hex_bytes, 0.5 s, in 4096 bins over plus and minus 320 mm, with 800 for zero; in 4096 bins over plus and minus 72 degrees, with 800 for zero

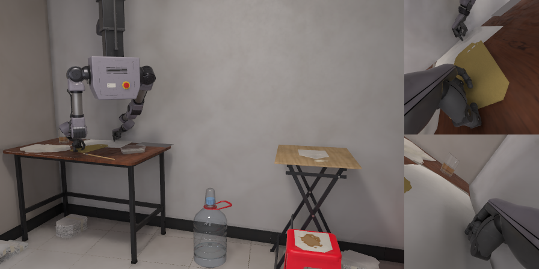R -746 514 2770, -27 95 16, -81 -31 49, 0, tips 21 44 80, 20 46 124, 5 44 74, -11 40 66, -27 38 60. L -916 530 2400, 2 100 3, -27 3 -96, 20, tips 16 -22 108, 23 -71 109, 5 -44 74, -11 -40 66, -27 -37 59. Base. Camera 1279, 0 17 99, 100 0 0

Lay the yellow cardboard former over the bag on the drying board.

800800800800800800FFF8008008007FC8028048008008008008008008008008007DF9E97177867EC8C0C878017F97FE8008007FA800800800800800800800800800800800800
